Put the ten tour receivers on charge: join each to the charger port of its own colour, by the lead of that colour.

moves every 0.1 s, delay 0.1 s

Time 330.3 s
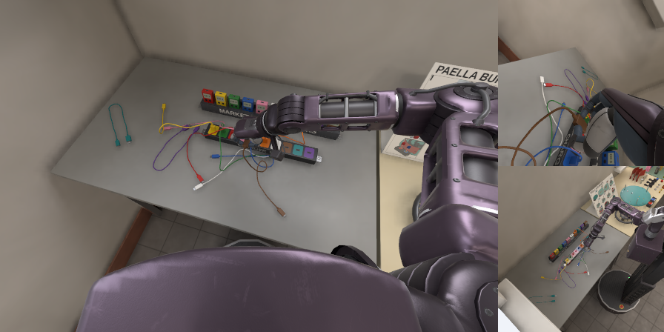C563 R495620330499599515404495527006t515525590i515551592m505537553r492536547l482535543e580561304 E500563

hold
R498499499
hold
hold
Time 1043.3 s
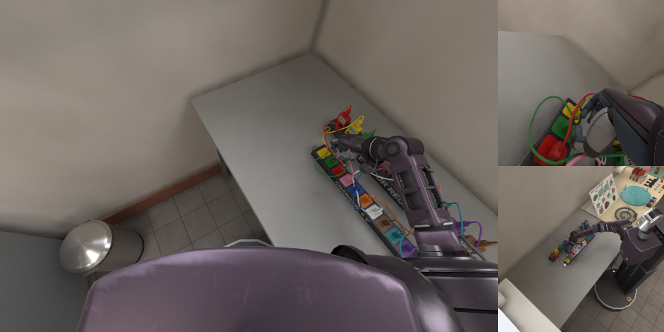C563 R572642333493600502452494587006t515525591i515553592m506536562r492534553l482533548e590604247 E500563

R503481498l500500501
R500479491l501500501
R498481481l501500501
R495488474
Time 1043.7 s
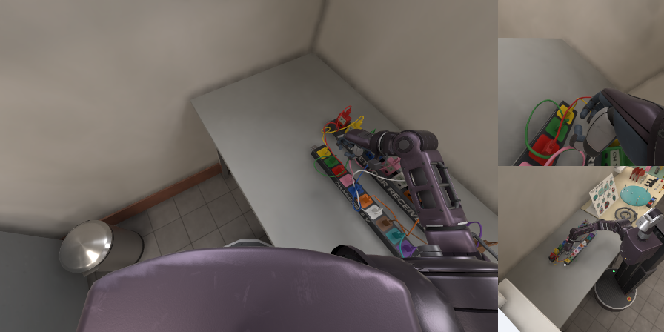C563 R573634332493600502452494587005t514526591i515553592m506536563r492534555l482533549e593601247 E500563

R494496471l500500501e502499473
R495501477
R497502488
hold
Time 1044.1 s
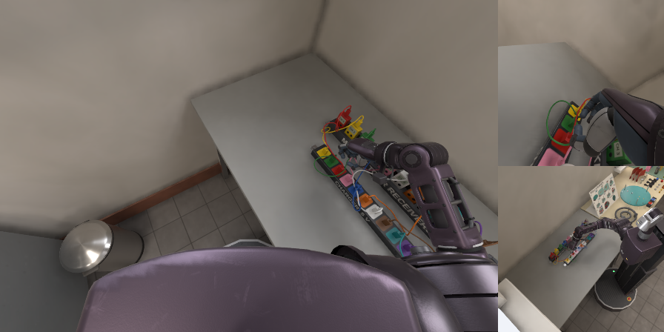C563 R571632322493600503452494587005t514526591i515553592m506536563r492534555l482533550e595600237 E500563

hold
hold
R498508500
R497515499
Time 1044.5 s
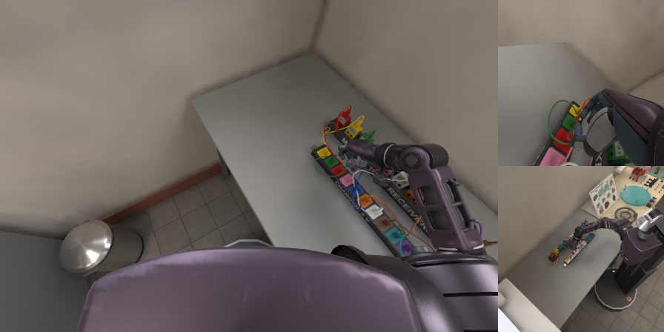C563 R571633322493600502452494587005t514526591i515553592m506536563r492534555l482533550e595600236 E500563

R498519499
R499517500
R502515502
R505512504
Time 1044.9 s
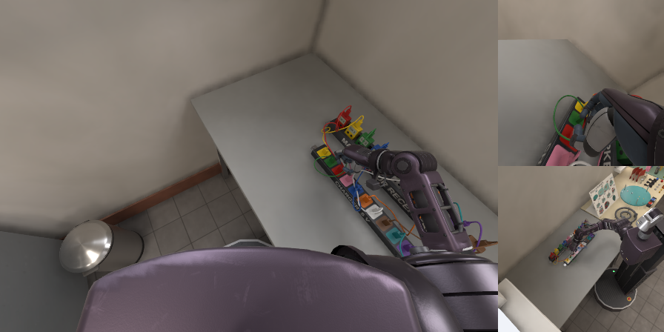C563 R571640322493600502452494587005t514526591i515553592m506536563r492534555l482533550e593602236 E500563

R507509505
R507506504
R506504503
R504503502
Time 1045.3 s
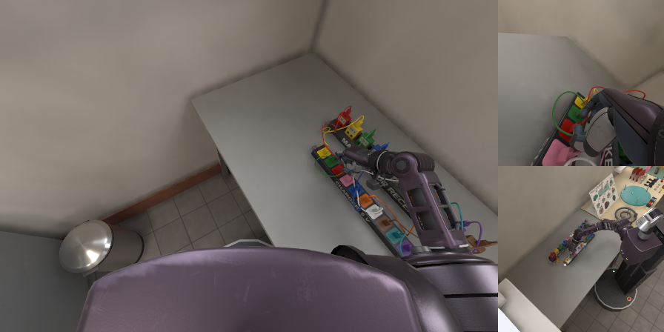C563 R574643323493600502452494587005t514527591i515553592m506536563r492534555l482533550e592603237 E500563

hold
Ri500499500
Rt500500499
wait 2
R500501501t500504500i501495500
hold
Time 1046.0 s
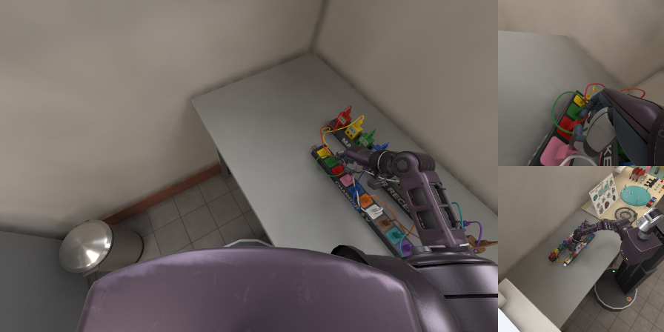C563 R575643324493600502452495587005t515527590i515552592m506536563r492534555l482533550e592603237 E500563

R500501501
Rt499501499i500497498m500500499
R499502500t500508496i501491495m500500498r500500498l500500498
R499503500t500501499i501496498m499500500r500499500l501500500
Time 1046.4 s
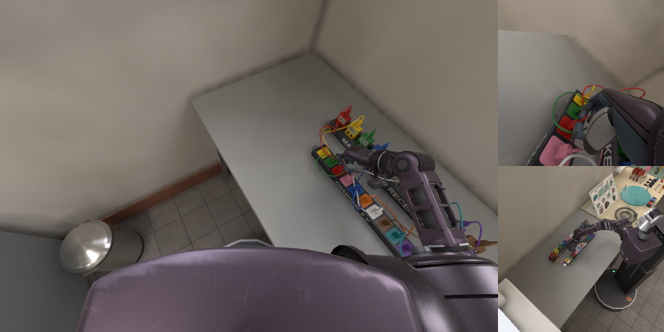C563 R575644324493600502452495587000t515530590i516548592m506536563r492534555l482533550e592603237 E500563

R499504500t500505498i501494497m500500498r500500498l500500498
R499506500t500506498i501493497m500500497r500500498l500500498
R499507500l500500498
R500508500t501507497i502492496m500500497r500500498l501501498
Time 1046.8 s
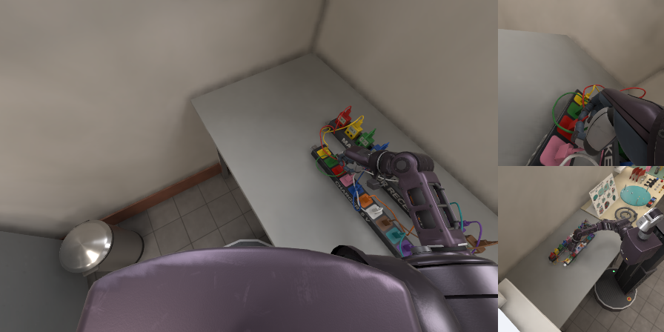C563 R575645324493600503452494587000t515531589i516546590m506536559r492534553l482533548e592603238 E500563

R499509500t501508497i502491496m500500497r500500498l501501498
R498509499t501507497i501492496r500500498
R498511499i497493497m500500497r500500498l500500498
R499512500t501506498r500500498
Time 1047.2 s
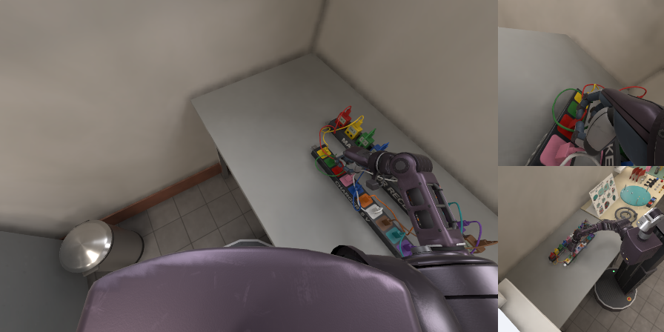C563 R575645324493600503452494588000t514531589i520545590m506536556r492534551l482534546e592603238 E500563

R501513500t503507498m500500498r500500498l500500498
R501514500t504510497i502490496m500501498r500501498
Rt504512496i503489495l500501499
Rt504513495i503488494
Ri503487493r500501499
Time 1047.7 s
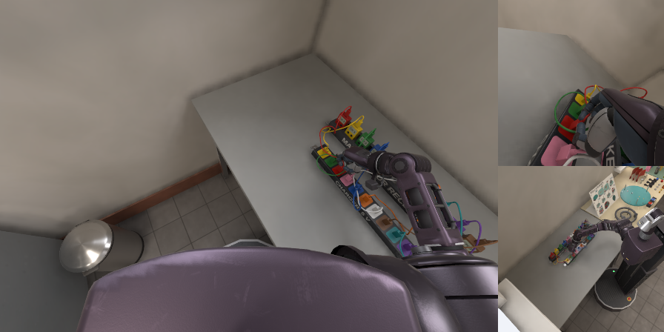C563 R575646325493600504452493587000t512530588i516546590m506538553r492535548l482535543e592604239 E500563

Rl500501499
Rt504514494
R501511499t503512496i502488495r499501499
R501506499t503510497i502490496
R501502499t503509497i501491496
R500498499t503508498i501492497
R499496499t502507497
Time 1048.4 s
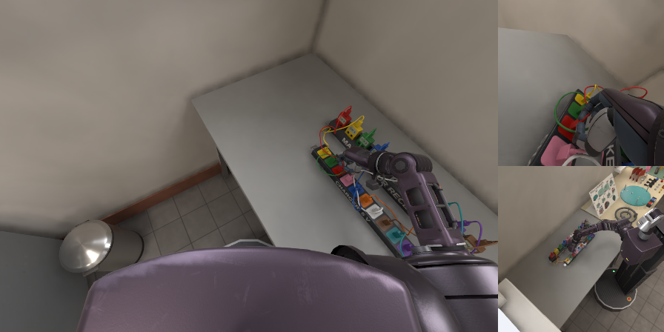C563 R575645324493600503452494587000t514531589i517546591m506537553r491536547l482535542e592603238 E500563

Rt501506498i497494497
Rt501504499
Rt501503499i501495497
Rt501502499i501496498m500500501r500500501l500499501
Rm500500502
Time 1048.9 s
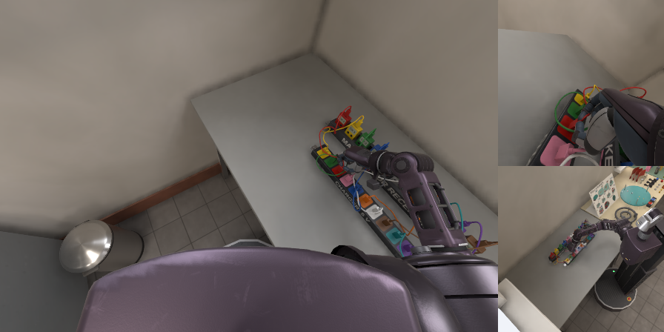C563 R575644324493600502452495587000t514532590i516546592m506537553r491536547l481535543e592603237 E500563

Rt501500500i500498499m500500503r500499503l500500502
R499498499t500497500i499503499m500499506r500499503l501499502
R498497499t500496500i499505499m500499507r500498506l501498505
R497496498t500496500i500506499m500500506r500499503l500499503
R495495498t500496500
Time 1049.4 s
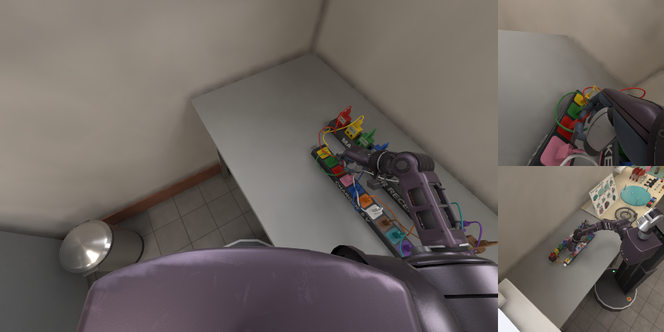C563 R574644324493600502452494587001t515529590i515549591m506536560r491534552l482533547e592603237 E500563

R492494496i500503500r500500502l500500501
R490492495t500499500
R489487494i499500500l501500501
R489478494r500500502l501500501e502497496
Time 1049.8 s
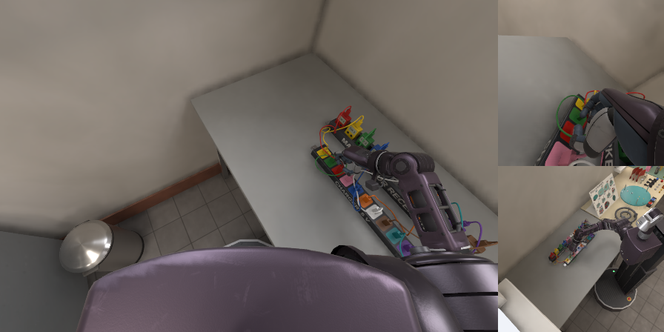C563 R572641322493600502452494587006t515526590i515553591m506537562r491534554l482533548e593602236 E500563

R488470492i500499500l500500501e505495496
R486463487l500500501e509490495
R484461484l500500501e517480494
R488473488e516480496
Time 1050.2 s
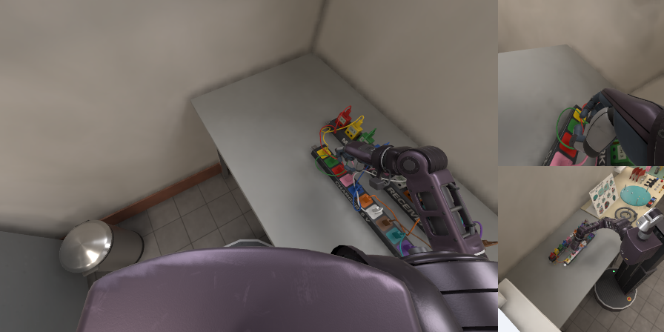C563 R567628318493600503452494588006t515526590i515553591m506537562r491534556l482533549e594600234 E500563

hold
R498499500
hold
hold
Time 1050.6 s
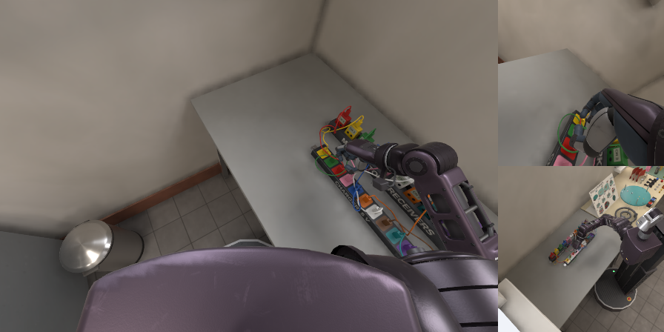C563 R565624316493600502452495587006t515526590i515552591m506537562r491534556l482533550e598595233 E500563

Re495506500
Re486516501
Re479524502
Re475526504
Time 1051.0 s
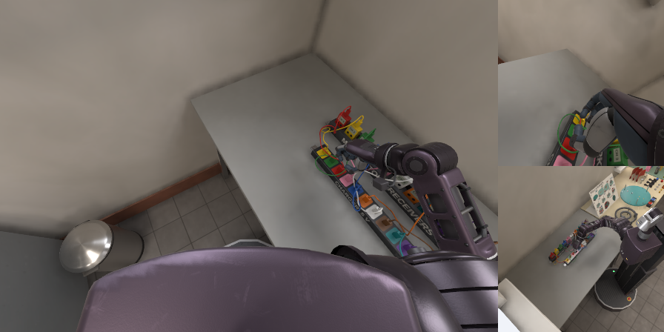C563 R565624316493600502452494587006t515526590i515552591m506537562r491534556l482533550e596598233 E500563

R498499498502501498500t499492500i499509500e477522499
R495498492510503495500t498485501i498515500e483512478
R492497484519506491500t498486502e475512457
R491495479527508488500t499492500e458515440
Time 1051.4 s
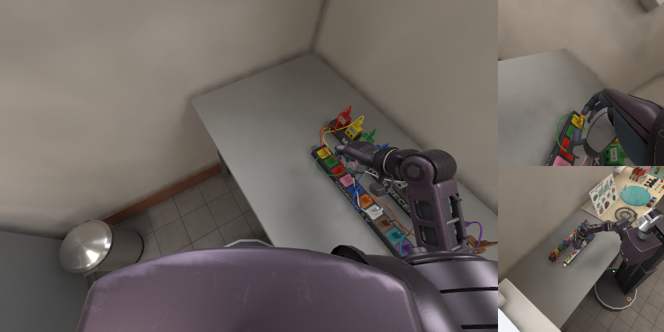C563 R564624314497599511454489588021t513516591i514563591m506537562r491534556l482533550e588606231 E500563

R491494478532510487500
R492496480533510486500t500499499
R492497481534511486500
R493498481534511486500
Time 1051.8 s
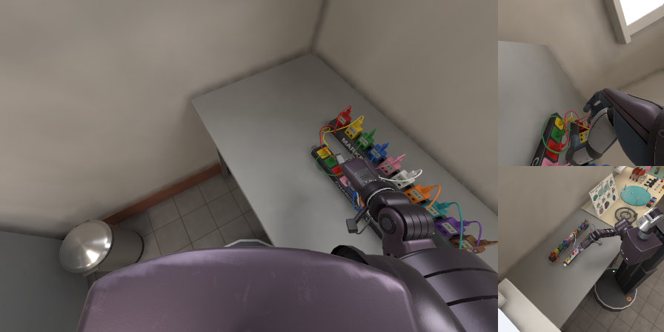C563 R562621308518585550461459582028t513511591i513567591m506537562r491534556l482533550e567611207 E500563

R494498481534511487500
R494499480534510488500
R494500479532510489500
R494501480528509490500
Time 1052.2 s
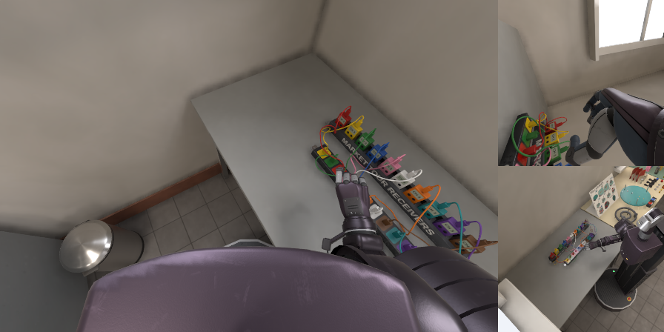C563 R560619300539550577462432563028t513511591i513567591m506537562r491534556l482533550e549603188 E500563

R495501484521506493500
R497500491512503496500
hold
hold
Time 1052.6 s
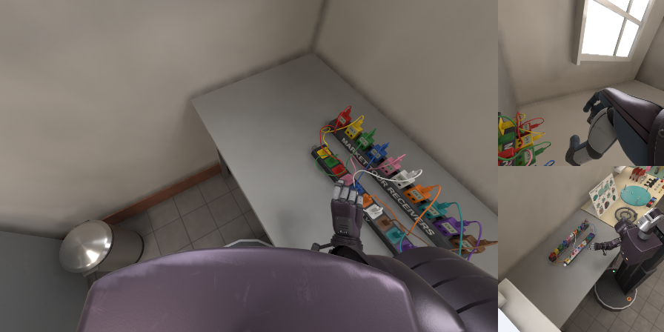C563 R559618295549526583460422548028t513511591i513567591m506537562r491534556l482533550e546601185 E500563

hold
hold
R496490506t500498500i500502500
R494480510t500493507i499511511
R492474512t500488512i499520513
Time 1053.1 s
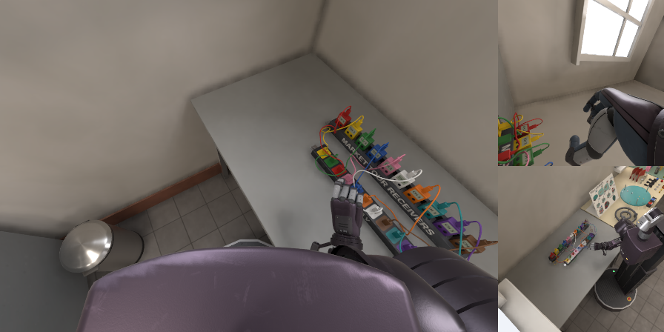C563 R559616296549526583460422548030t513510591i513569592m506537562r491534556l482533550e546601185 E500563

R492474512t498482511i500516510
R493475512t502486506i501509501
R494477511t501491502i501502500
R496486507t500497500
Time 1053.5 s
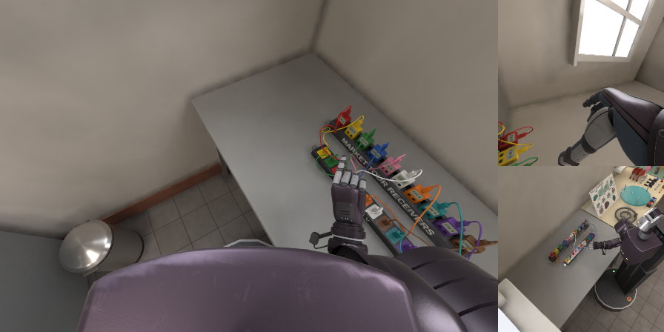C563 R556606300549526583460422548058t513492603i512588604m506537562r491534556l482533550e541603186 E500563

Rt499499500
R499499501
hold
hold
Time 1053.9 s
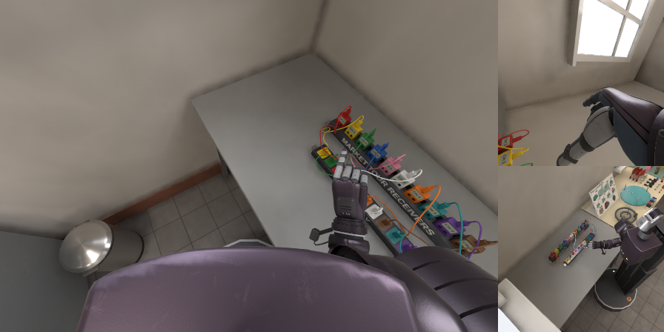C563 R556603301549526583460422548060t513490603i513589604m506537562r491534556l482533550e540604187 E500563

hold
hold
hold
hold
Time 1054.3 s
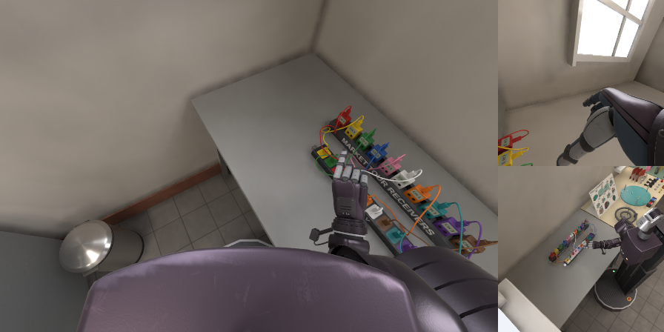C563 R556603301549526583460422548061t513490603i513589604m506537562r491534556l482533550e540604187 E500563

hold
hold
hold
hold
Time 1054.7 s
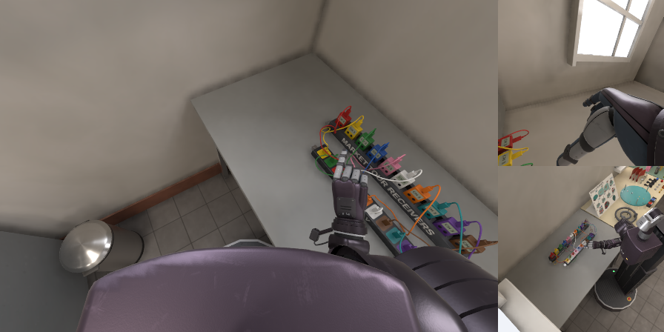C563 R556603301549526583460422548061t513490603i513589604m506537562r491534556l482533550e540604187 E500563

done
